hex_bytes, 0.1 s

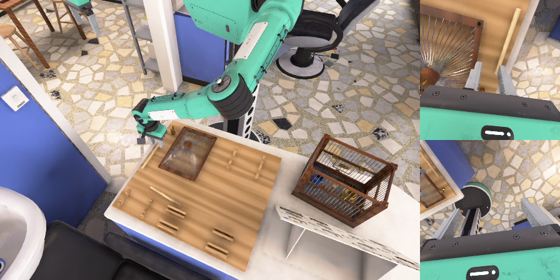R -478 462 883, 0 100 0, -76 0 65, 110. L -249 836 592, 1 100 1, -93 0 36, 30. Base. Camera 930, -2 81 59, 100 2 0

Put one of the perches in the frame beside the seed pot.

80080480180080080000081E87B8417FA805834B92800800800
